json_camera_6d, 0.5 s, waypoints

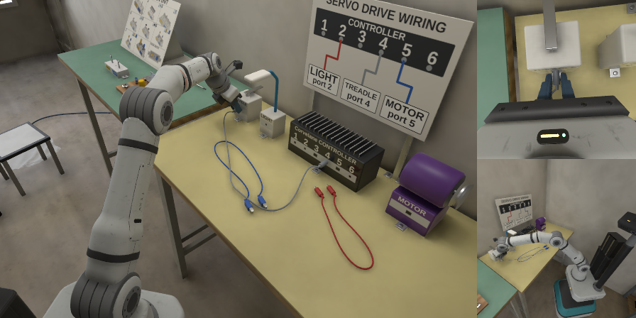R -8 -185 1221, 39 47 79, 63 49 -60, 16. Base. Camera 681, -1 -78 -63
{"arm": {"position": [-0.008, -0.185, 1.221], "rotation": [0.671, -0.734, 0.109, 0.633, 0.489, -0.600], "gripper": 0.016}, "base": [0.000, 0.000, 0.000]}

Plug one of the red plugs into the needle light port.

{"arm": {"position": [-0.014, -0.187, 1.213], "rotation": [0.673, -0.732, 0.109, 0.630, 0.489, -0.603], "gripper": 0.027}, "base": [0.000, 0.000, 0.000]}
